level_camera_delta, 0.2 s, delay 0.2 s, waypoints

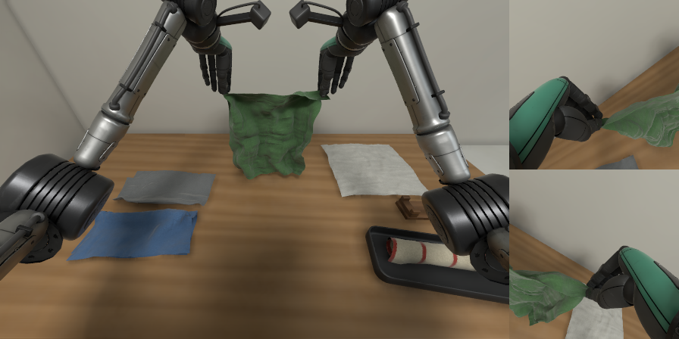R 163 177 502, 1 99 17, 7 -17 98, 0, tips 13 40 125, 17 52 126, 3 50 126, -13 47 122, -28 49 109. L -71 176 509, 0 98 17, -7 17 -98, 0, tips 13 -40 124, 19 -52 126, 4 -45 124, -13 -47 122, -28 -49 109. Base. Head 0 35. Camera 1337, 0 65 76, 100 0 0

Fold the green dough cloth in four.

R502499507500500500501t504526489i503485494m501492496r500500500l500501500 L500501506499500500500t505479491i501516493m501504498r500499500l500500500 B500500500 E500500
